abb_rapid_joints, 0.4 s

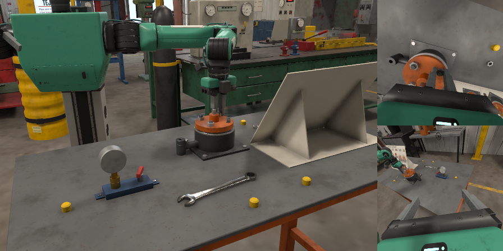R joints 68 48 -39 141 -103 73 34, 445 -81 336, 47 71 -53, 82 -58 -4, 110. L joints 103 97 -105 114 -92 88 -137, 410 559 104, 1 -1 -100, -43 90 -1, 18. Torso joints 652. Base. Camera 1394 374 426, -94 8 -35, 9 100 -2
T_ROB_R: MoveAbsJ [68.1,47.8,-39.0,140.9,-102.8,72.8,33.7], vmax, fine, tool0;
T_ROB_R: g_MoveTo 110.0;
T_ROB_L: MoveAbsJ [103.1,96.6,-104.7,113.5,-91.9,88.2,-137.5], vmax, fine, tool0;
T_ROB_L: g_MoveTo 18.1;
Set_torso [651.7];
Set_base [0.0,0.0,0.0];

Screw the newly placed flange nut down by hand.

T_ROB_L: MoveAbsJ [101.0,96.4,-102.7,113.7,-92.0,88.4,-164.5], vmax, fine, tool0;
T_ROB_L: g_MoveTo 33.1;
Set_base [-0.1,-0.2,0.0];
